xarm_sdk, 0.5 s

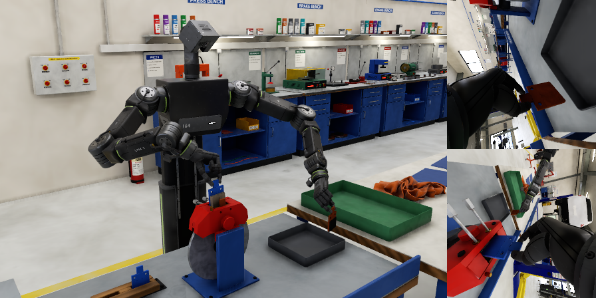R 563 -142 1105, 53 17 -83, -22 97 5, 9, tips 15 24 104, 14 53 105, 5 38 53, -8 36 47, -18 35 43. L 593 312 930, 66 30 -68, -41 91 0, 8, tips 13 -25 104, 13 -54 105, 6 -37 53, -9 -36 47, -18 -35 43. Base. Camera 1657 -660 1526, -87 43 -25, 45 89 -2
right.set_servo_cartesian([562.9, -141.7, 1104.6, 176.3, 33.8, -169.1])
right.set_gripper_position(92)
right.move_thumb(14.6, 24.2, 104.4)
right.move_index(14.1, 53.5, 104.7)
right.move_middle(5.4, 37.6, 52.7)
right.move_ring(-8.3, 35.7, 47.2)
right.move_little(-18.2, 35.0, 42.6)
left.set_servo_cartesian([592.6, 311.9, 929.5, -179.8, 46.8, -155.4])
left.set_gripper_position(88)
left.move_thumb(13.1, -24.5, 104.0)
left.move_index(13.5, -53.5, 105.2)
left.move_middle(5.5, -37.5, 53.0)
left.move_ring(-8.7, -36.1, 47.0)
left.move_little(-18.3, -35.2, 42.6)
base.move(0.0, 0.0, 0.0)

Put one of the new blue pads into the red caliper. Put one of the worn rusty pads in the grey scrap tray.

right.set_servo_cartesian([553.9, -140.0, 1095.3, 178.3, 33.7, -168.0])
right.set_gripper_position(0)
right.move_thumb(14.9, 39.6, 99.2)
right.move_index(15.9, 37.6, 98.9)
right.move_middle(5.4, 37.1, 53.4)
right.move_ring(-8.4, 35.5, 47.1)
right.move_little(-17.9, 34.6, 43.3)
left.set_servo_cartesian([591.9, 312.0, 930.2, -179.8, 46.8, -155.4])
left.set_gripper_position(0)
left.move_thumb(14.0, -41.5, 98.1)
left.move_index(15.9, -37.1, 99.2)
left.move_middle(5.5, -37.1, 53.3)
left.move_ring(-8.8, -36.3, 47.0)
left.move_little(-18.0, -35.3, 42.5)
